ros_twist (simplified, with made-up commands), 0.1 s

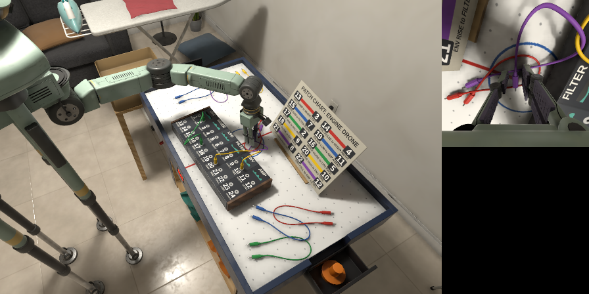R 706 -463 784, 0 -14 -99, -100 1 0, 26. Base. Camera 54 -855 1660, 47 41 -78, 66 -75 0

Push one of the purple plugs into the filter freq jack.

twist: {linear: {x: 0.000, y: 0.000, z: 0.000}, angular: {x: 0.00, y: 0.00, z: 0.00}}
gripper: {position: 0.026}
cmd_vel: {linear: {x: 0.000, y: 0.000}, angular: {z: 0.00}}
